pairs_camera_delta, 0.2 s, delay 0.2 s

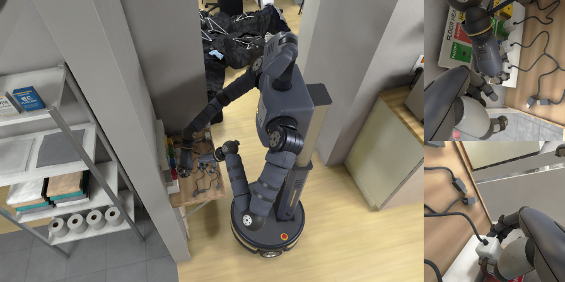R -158 168 1533, -46 65 61, 33 76 -56, 26, tips 21 26 124, 24 67 125, 7 65 125, -10 43 56, -22 42 51. L -28 147 1403, -16 83 54, 82 41 -40, 15, tips 15 -26 125, 15 -68 125, 6 -44 74, -10 -40 66, -21 -39 60. Base. Camera 1385, -6 -63 -78

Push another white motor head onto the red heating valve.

R: position x=-20 y=+1 z=-1 rotation rx=+3.0 ry=-5.1 rz=-3.7 grip=-16 thumb thumb_x=-2 thumb_y=+27 thumb_z=-9 index index_x=-2 index_y=-15 index_z=-4 middle middle_x=-2 middle_y=-13 middle_z=-5 ring ring_x=+0 ring_y=+0 ring_z=+0 little little_x=+0 little_y=+0 little_z=+0 | L: position x=-2 y=+1 z=+1 rotation rx=+0.1 ry=+0.1 rz=-0.1 grip=+1 thumb thumb_x=+0 thumb_y=+0 thumb_z=+0 index index_x=+0 index_y=+0 index_z=+0 middle middle_x=+0 middle_y=+0 middle_z=+0 ring ring_x=+0 ring_y=+0 ring_z=+0 little little_x=+0 little_y=+0 little_z=+0 | base forward=+0 left=+0 turn_left=+0.0
